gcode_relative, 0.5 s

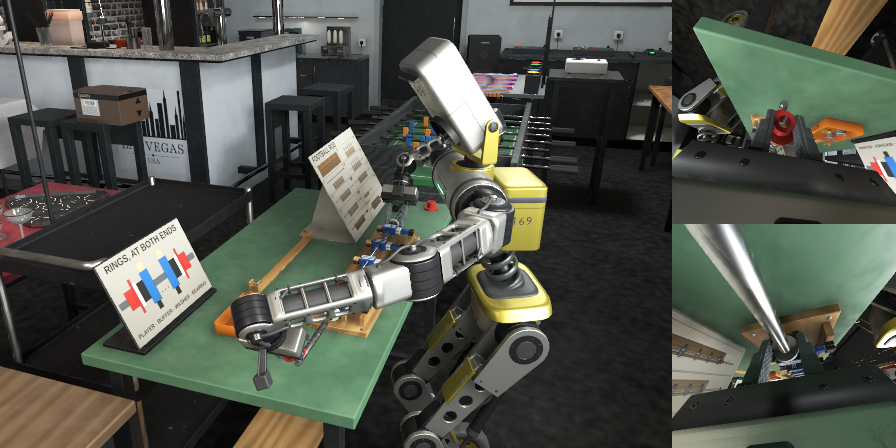R 181 -349 48, 22 61 -76, -94 35 0, 35. L 467 415 92, -22 -60 -76, 94 -35 0, 26. Base. Camera 391 1353 740, -1 -93 -38, -100 2 0

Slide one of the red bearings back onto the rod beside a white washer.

T1 G91 G1 X0.0 Y0.0 Z0.0 A0.0 B0.0 C0.0 S0.0
T2 G91 G1 X-0.1 Y-0.3 Z-23.8 A0.0 B0.0 C0.0 S0.0
